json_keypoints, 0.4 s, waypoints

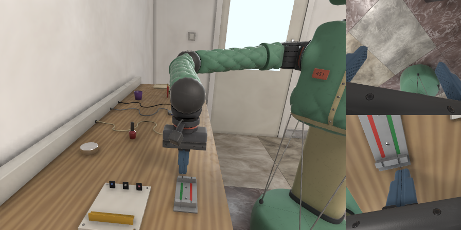R 887 -11 28, 0 0 -100, 80 -60 0, 0. L 803 410 195, 0 0 -100, 0 -100 0, 110. Camera 1184 387 365, -51 -79 -34, -85 53 3
{"right": {"points": [887.1, -10.8, 147.8, 879.3, -4.8, 27.8, 895.3, -16.8, 27.8]}, "left": {"points": [803.0, 410.6, 315.4, 802.7, 345.5, 195.4, 802.7, 475.5, 195.3]}}

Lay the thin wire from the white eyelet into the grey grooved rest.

{"right": {"points": [887.4, -10.1, 139.5, 879.6, -4.1, 19.5, 895.4, -16.3, 19.5]}, "left": {"points": [802.9, 410.6, 315.3, 802.8, 345.6, 195.3, 802.8, 475.6, 195.3]}}
